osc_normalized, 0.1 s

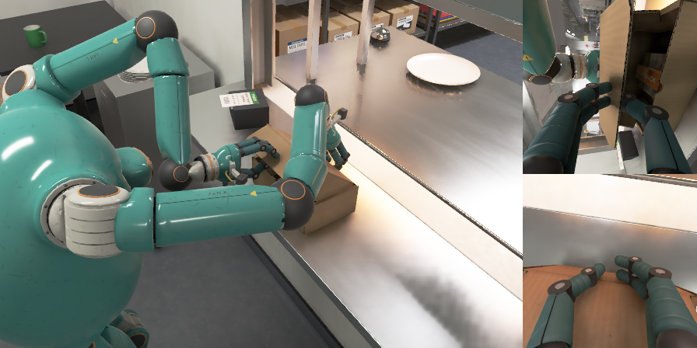R 639 -105 982, 40 8 -91, 20 -98 0, 14, tips 0 -15 145, 12 15 146, -12 16 147. L 452 -103 1071, 99 -2 -16, -16 0 -99, 0, tips 0 12 145, 12 -5 146, -12 -5 146. Base. Camera -38 -872 1737, 41 67 -62, 85 -52 -1

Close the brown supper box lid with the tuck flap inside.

[0.000, 0.000, 0.000, 0.000, 0.000, 0.000, 0.77, 0.000, 0.000, 0.000, 0.000, 0.000, 0.000, 0.000, 0.000, 0.000, 0.012, 0.000, -0.030, -0.001, 0.034, 0.004, 1.00, 0.000, 0.025, 0.007, 0.000, -0.021, 0.004, 0.000, -0.021, 0.003, 0.000, 0.000, 0.000]
